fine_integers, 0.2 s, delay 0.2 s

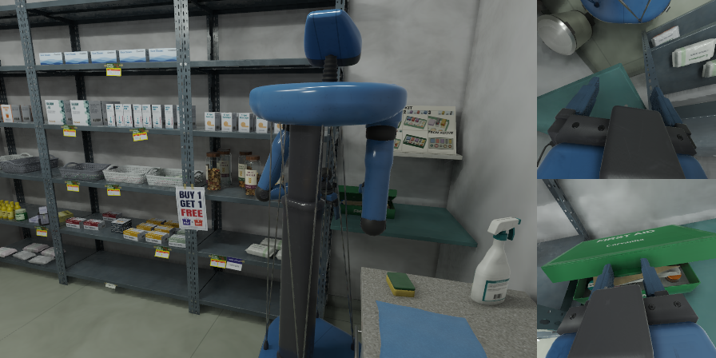R 486 -6 149, 84 42 -35, 45 -89 0, 50. L 234 76 55, 20 -8 -98, 17 99 -4, 93. Base. Camera -1097 -694 594, 72 66 -23, 68 -74 2
48629,-571,14899,-23167,-5577,-16151,4998,23422,7596,5519,2384,29230,-883,9267,0,0,0

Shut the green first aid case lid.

47485,-1197,11987,-23473,-5654,-15814,4887,23393,7566,5533,2385,29226,-875,9267,-10,-2,-4
